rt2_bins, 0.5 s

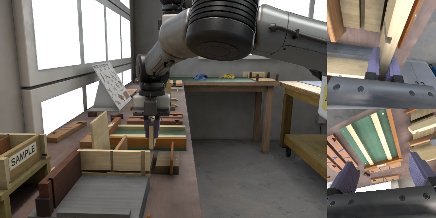R 560 -158 341, 0 0 -100, 0 100 0, 94. L 565 102 113, 0 0 -100, -99 -16 0, 11. Base. Camera 371 812 330, 22 -95 -20, -97 -22 0

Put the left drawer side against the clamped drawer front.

0 128 128 128 128 128 128 0 145 172 146 129 127 64 254 128 128 128
